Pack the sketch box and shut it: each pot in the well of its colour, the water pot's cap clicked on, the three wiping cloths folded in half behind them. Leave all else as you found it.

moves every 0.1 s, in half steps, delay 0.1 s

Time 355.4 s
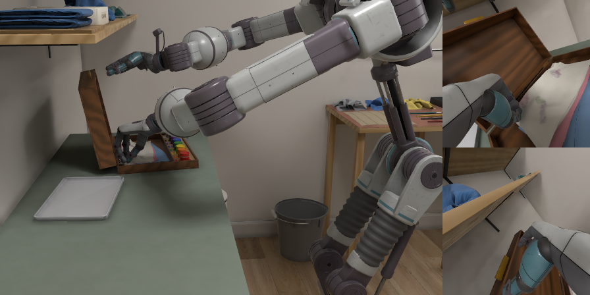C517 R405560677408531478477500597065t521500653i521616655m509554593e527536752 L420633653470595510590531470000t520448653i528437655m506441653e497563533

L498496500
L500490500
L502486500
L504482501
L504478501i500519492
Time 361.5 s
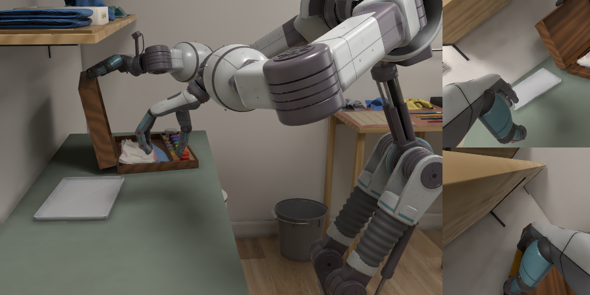C517 R388562674408531478477500597052t522508654i522608656m509554591e524564738 L463597564486599500599514502059t521482653i530402655m506402654e535537455

Rt500505500i500497500m500500501
Rt500499500i500499500
Rt500502500i500497500
Rt500509500i500490500m500500498
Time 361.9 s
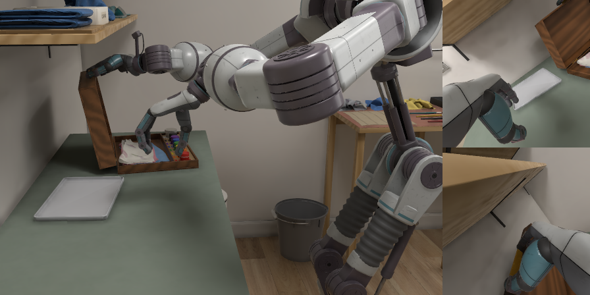C517 R388562674408531478477500597052t522508654i522607655m509554592e524564738 L462597564486599500599514502059t521482653i530402655m506402654e535537455

Rt500501500i500499500m500500501
Rt500502500i500498500m500500501
Rt500502500i500497500
R500500500t500513499i501485499m500500497
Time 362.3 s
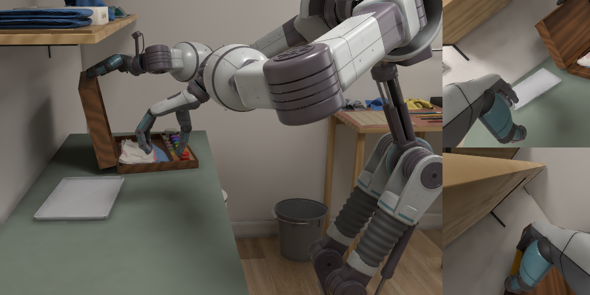C517 R388562674408531478477500597046t522512654i522602655m509554593e524564738 L463597564486599500599514502059t521482653i530402655m506402654e535537455

Rt501523497i502477497m500499496
Rt502525496i503475496
Rt502528496i503473495m500500496
Rm500500496
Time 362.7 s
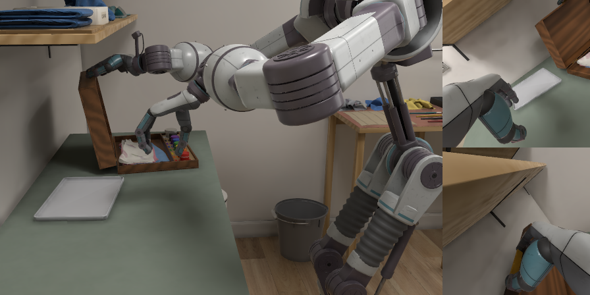C517 R388563674408531478477500597041t522515653i522599655m509554588e524564738 L462597564486599500599514502059t521482653i530402655m506402654e535537455

Ri503473495m500500496
Rm500500496
hold
Rm500500496
